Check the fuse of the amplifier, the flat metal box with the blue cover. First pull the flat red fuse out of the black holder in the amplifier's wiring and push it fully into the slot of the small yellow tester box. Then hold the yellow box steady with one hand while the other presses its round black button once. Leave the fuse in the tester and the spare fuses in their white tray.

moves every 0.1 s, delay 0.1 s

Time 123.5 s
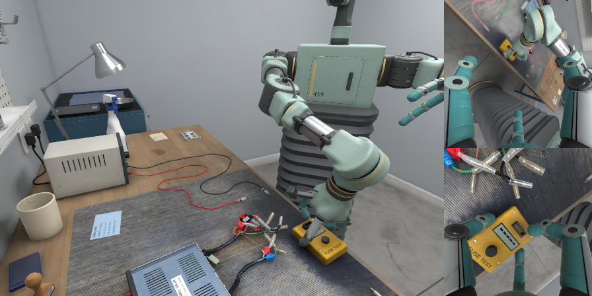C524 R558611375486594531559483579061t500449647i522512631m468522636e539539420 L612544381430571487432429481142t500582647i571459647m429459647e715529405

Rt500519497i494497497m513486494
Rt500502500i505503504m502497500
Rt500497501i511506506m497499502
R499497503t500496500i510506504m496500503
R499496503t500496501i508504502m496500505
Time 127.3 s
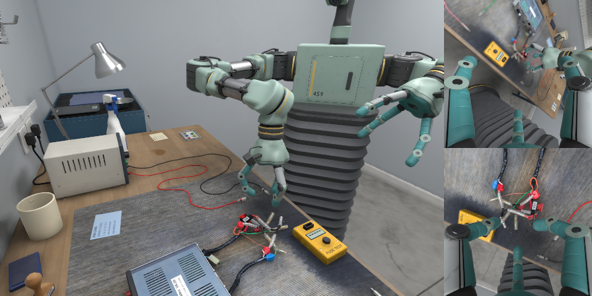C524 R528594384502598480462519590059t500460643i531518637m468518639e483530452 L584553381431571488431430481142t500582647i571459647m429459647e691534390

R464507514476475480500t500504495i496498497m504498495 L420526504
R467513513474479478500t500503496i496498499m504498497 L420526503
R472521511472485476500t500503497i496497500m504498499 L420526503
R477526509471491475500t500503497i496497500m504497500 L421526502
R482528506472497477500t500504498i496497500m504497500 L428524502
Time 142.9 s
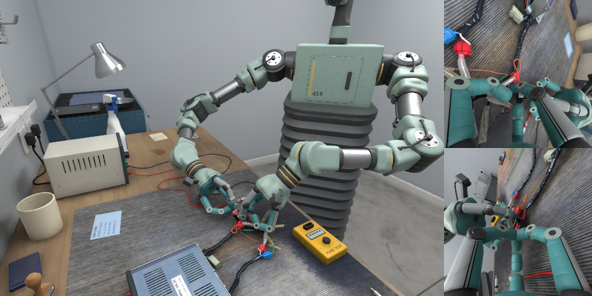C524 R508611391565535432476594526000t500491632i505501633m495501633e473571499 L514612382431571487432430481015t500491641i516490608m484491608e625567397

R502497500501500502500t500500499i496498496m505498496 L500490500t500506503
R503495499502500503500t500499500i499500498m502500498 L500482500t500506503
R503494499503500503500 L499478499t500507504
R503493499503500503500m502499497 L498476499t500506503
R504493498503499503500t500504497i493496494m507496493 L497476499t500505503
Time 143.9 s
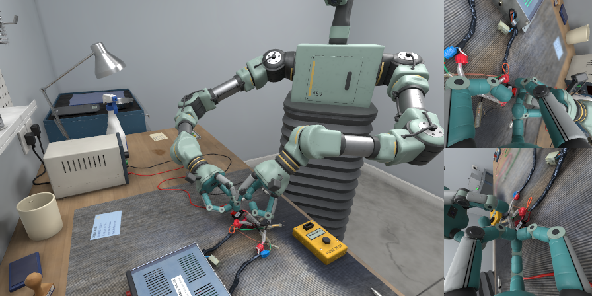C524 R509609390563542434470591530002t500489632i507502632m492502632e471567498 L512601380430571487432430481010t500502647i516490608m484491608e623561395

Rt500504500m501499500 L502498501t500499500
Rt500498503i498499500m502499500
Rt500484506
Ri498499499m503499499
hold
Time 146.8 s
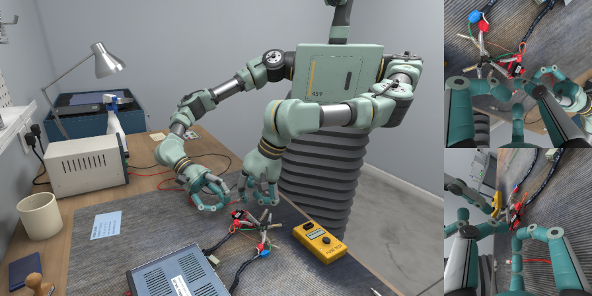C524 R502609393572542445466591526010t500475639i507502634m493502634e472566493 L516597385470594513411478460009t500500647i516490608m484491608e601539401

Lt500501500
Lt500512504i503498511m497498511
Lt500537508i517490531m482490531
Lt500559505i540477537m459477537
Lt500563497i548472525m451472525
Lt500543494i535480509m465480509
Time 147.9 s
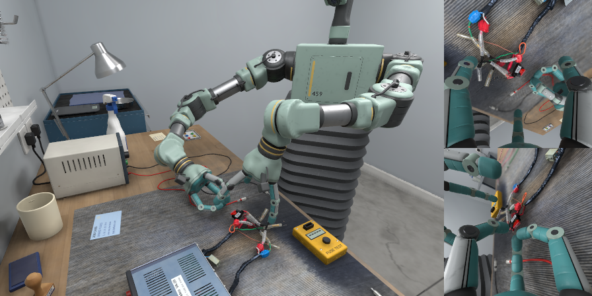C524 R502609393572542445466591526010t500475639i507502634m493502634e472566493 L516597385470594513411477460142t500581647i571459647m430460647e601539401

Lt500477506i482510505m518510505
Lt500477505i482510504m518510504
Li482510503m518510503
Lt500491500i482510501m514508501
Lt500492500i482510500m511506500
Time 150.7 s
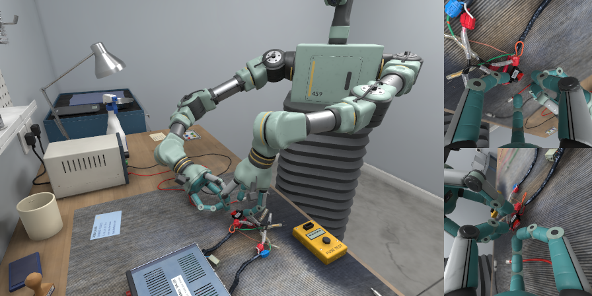C524 R502609393572542445466591526010t500475639i507502634m493502634e472566493 L512604387472595514410479462046t500534647i521488647m471483646e593542409

R502498501 L502513503
L503509502
L503507503
hold
L503503503i503499502
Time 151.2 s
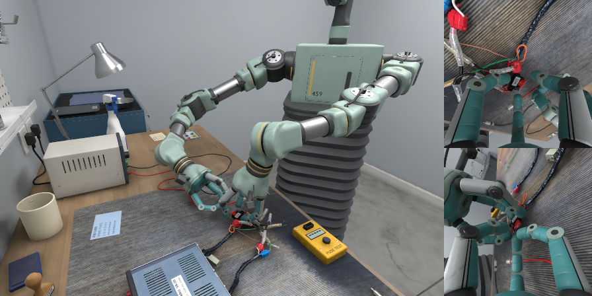C524 R502609394572542445466591525010t500475639i507502634m493502634e472566493 L511610387472595514410479462045t500534647i520488646m471483646e590544413

Li506498503
Li508497504
Li509497504
Li510497503
Li510498502
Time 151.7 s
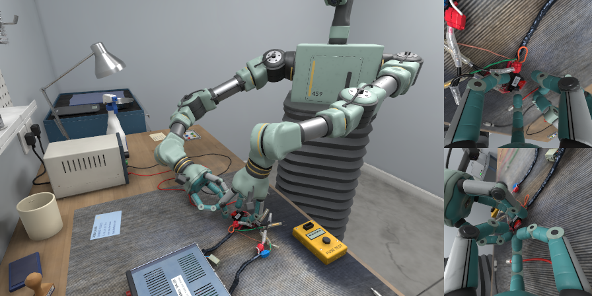C524 R502609394572542445466591526010t500475639i507502634m493502634e472566493 L511611387473595514410480462046t500534647i521487647m471483646e589545414

Li509499501
Li507500500
Lt500497500i495503499m502502500
L505501501497500499500t500495500m504503500
L506501500494500497500t500495500
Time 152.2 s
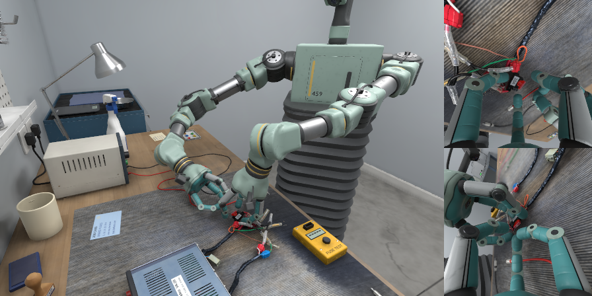C524 R502609394572542445466591526010t500475639i507502634m493502634e472566493 L511611388473595514410480462046t500533647i523487647m471483646e589545414

R501498501 L507501500492500496500t500495500i496502500m504502500
L507500500491500495500t500495500i497502501m504502500
Lt500495500i497502501m504502500
L505499501496500498500t500495500i497502501m504502500
Lt500495500i497502501m504502500
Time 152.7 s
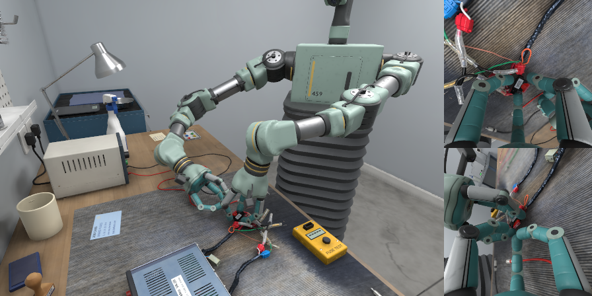C524 R502609394572542445466591526010t500475639i507502634m493502634e472566493 L513612387477597506409481464031t500526647i515492646m477486646e590545412

Lt500495500i496502500m502501500
Lt500501500i496502500m499500500
Lt500495498i495503497m506504497
Lt500483492i482511488m521513489
Lt500472485i471517475m534520477
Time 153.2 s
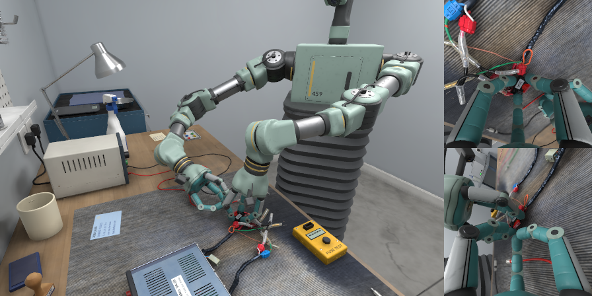C524 R502609394572542445466591526010t500475639i507502634m493502634e472566493 L513612386479598503408481464025t500523647i510494647m478487647e591544412

Lt500469481i467519469m537522472
hold
hold
Lt500471482m535522473
R503499501 L503497502
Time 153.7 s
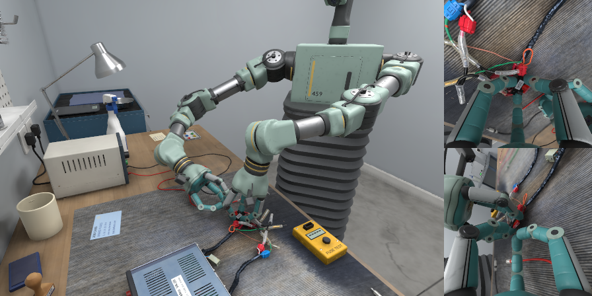C524 R502609394572542445466591526010t500475639i507502634m493502634e472566493 L513613386479598504408481464018t500519646i509495645m481488646e591544412

R506501500499502499500 L503495502
R509503499498504498500 L503493502
R512505497497506497500 L503492502t500475486i472516477m530520479
R513506496497506497500 L503492502t500479489i477514482m525517483
R514506495
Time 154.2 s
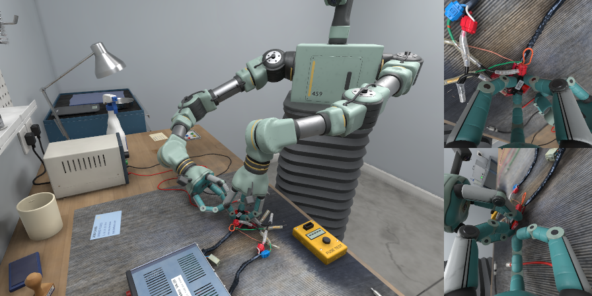C524 R504610393571541443468591525010t500475639i507502634m493502634e472568495 L513612386479598504408481464019t500519646i509495645m481488646e591544411

R512505494
R510503494
R508502495
hold
hold
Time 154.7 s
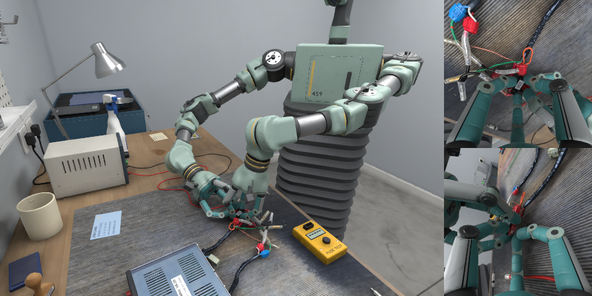C524 R508613390570538439472593525010t500475639i507502634m493502634e474571494 L513610386479598504408481464019t500519646i509495645m481488646e591543411

hold
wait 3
R502498501
hold
hold
R503499499t500511495 Li476513482m525518483
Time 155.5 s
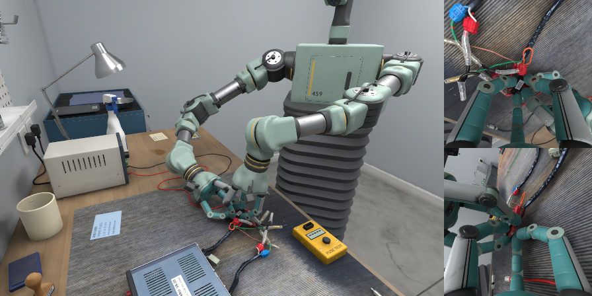C524 R509613390570538439471593525010t500475639i507502634m493502634e474571494 L513610386479598504408481464019t500520646i509495645m481488646e591543411

R505500498t500516493
hold
Rt500508494i493498495m507498495 Lt500477488i475514481m527519482
R503500501i493497495 Lt500474485i472516477m531521478
Rt500506494m508497494 L502495502t500472483i469518473m534522474
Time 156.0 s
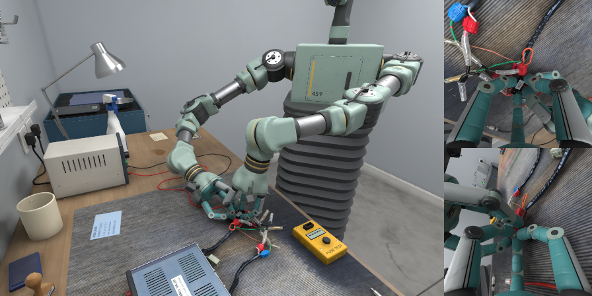C524 R510613389570537439472593524003t500484635i506503633m494502633e474571493 L513611386479598504408481464019t500520646i508495645m481488646e591544411

R502499501t500507495i492497495m508497494 Lt500470482i468518471m535523472
R502499501i492496494m509496494
Rt500508495i491496494m509496493 Lt500471482
Rt500509495m510496493
Rt500509494i490496493m511496492
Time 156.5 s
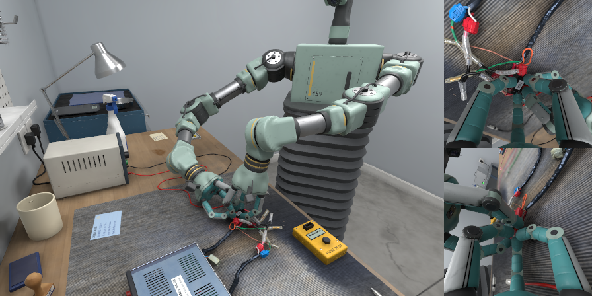C524 R510612389570537439472593524002t500484634i506502632m494501633e474571493 L513610386479598503408481464018t500519646i508495645m481488646e591543411

Rt500510494m511495492
Rt500510493i489495491m512495491
Rt500511493i488495491
Rm513494490
Rt500512492i487494490m514494489
R502500501i486494489
Rm515493488
R502499501t500513491i485493488m515493487 Li469519471
R501499502i484493487m516492486
Rt500514490i484492486
R500499503t500515490i483492486m517492485
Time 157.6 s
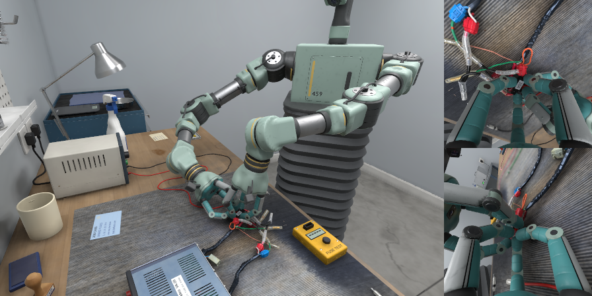C524 R510612389570537439472593525002t500485634i505501632m495501632e474571493 L513610386479598504408481464018t500519646i508495645m481488646e591543411

Rt500515489i483492485m518492484
R499499503t500516489i482491484m518491483
R499499503t500516488i482491483m519491482
R499499504i481491483
R498499504t500517487i481490482m520490481
Ri480490481m520490480 Li470519472
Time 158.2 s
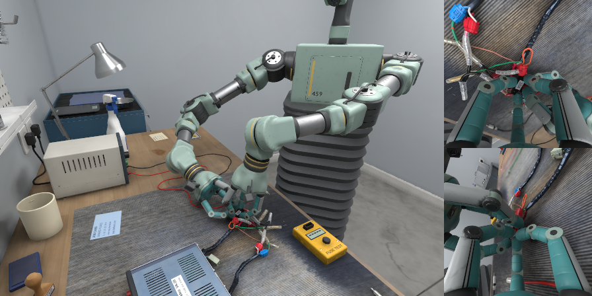C524 R509612389570537439472593524001t500485634i505501632m495501632e474571494 L513610387479598504408481465018t500519646i508495645m480488646e591543411

R498499504t500518486i480490480m521490479
R498499504m521489479
R497499504i479489479m522489478
R497499504t500519485
R497499505
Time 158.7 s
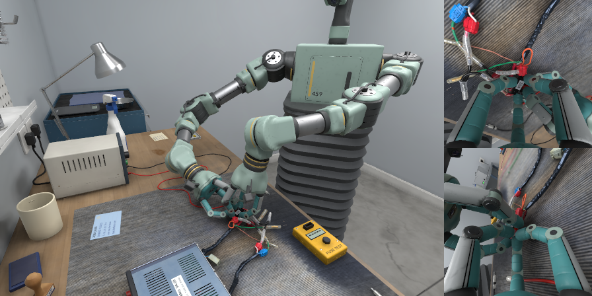C524 R509612390570537439472593524001t500485634i505501632m495501632e474571494 L512610387478598504408481465018t500519646i508495645m480489646e591543411

R497499504
R497499505
R496499505 Lt499470482i471518474
hold
hold
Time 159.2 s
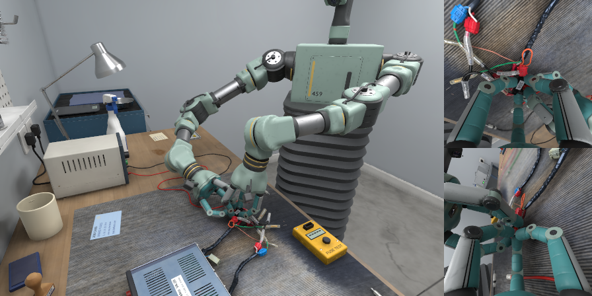C524 R508612390570537439472593524001t500485634i505501632m495501633e474571494 L512610387478598504408481465018t500520646i508496645m480489646e591543411

R498499503t500518486i478488477m522488476
hold
Lt499470482i471519474m537521472
hold
Rt500520485i476487474m524487473
Rt500521483i475486471m525486470
R498498503i474486471m526486470
Ri474486470
R497498504
hold
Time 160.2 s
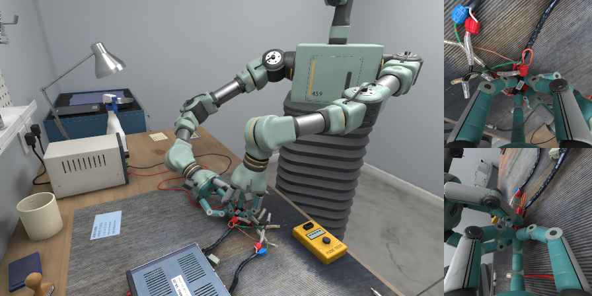C524 R508612391570537439472593524000t500487633i505502633m495502634e474570495 L512610387478598504408481465018t500520646i508496645m480489646e591543411

R496498504
R496498504 Lt499470481i472519474m537520471
R496498504
R496498504
R495498505
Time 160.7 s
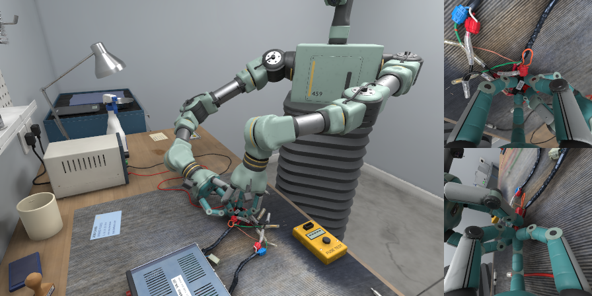C524 R508611391570537439472593524000t500487633i505502634m495502634e474570495 L512610387478598504408481465018t500520646i508496645m480489646e591543411

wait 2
Rm526486469
Lt499470481i472518475
Lt499470481
Lt499470481
Lt499470481
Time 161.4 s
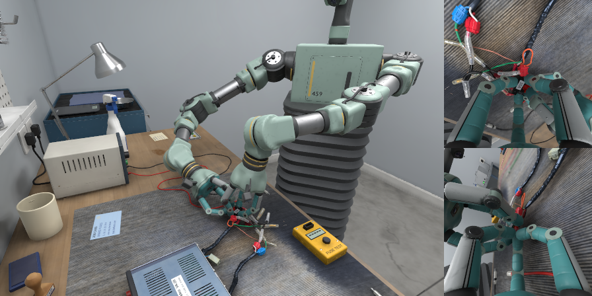C524 R507611391570537439472593524000t500487633i505502634m495502634e473570495 L512610388478597504408481465018t500520646i508496645m480490646e591543411

Lt499470481
R495498504 Lt499470481
R495498505 Lt499470481
R494498505 Lt499470481
Lt498470481m538519471
R494498505 Lt498470481i473518476
Lt498470481
R496498505 Lt498470481i472519475
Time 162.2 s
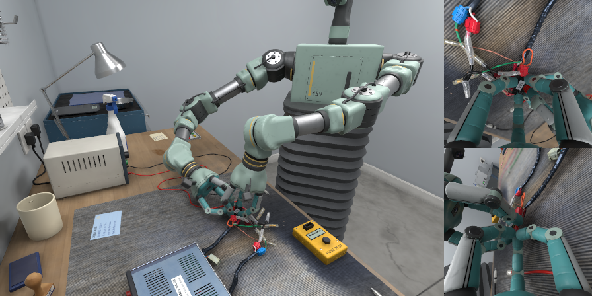C524 R507611392570537439472593524000t500487633i505502634m495502634e473570495 L512610388478597504408481465018t500520646i508496645m480490646e591543411

R500498502 Lt498471482i471520474
Lt498471482m536522471
Lt498471482
R501498501 Lt499471482
Lt499471482
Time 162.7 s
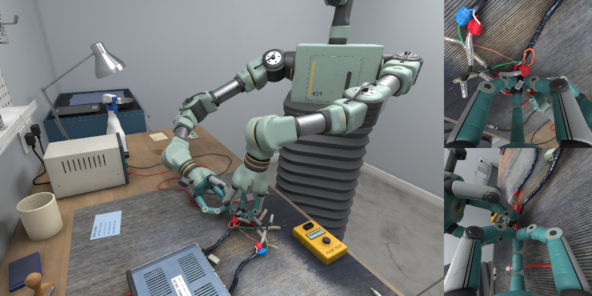C524 R505611393570538439471593525000t500487633i505502634m495502634e473569496 L513610386479598504408481464018t500519645i509496646m482487646e591543411

Lt499471482i470519474
Lt499471482
R501498501 L503498501t499471482
R500495502 L506499499t499471482m535523471
R498492504 L509500496t499471482
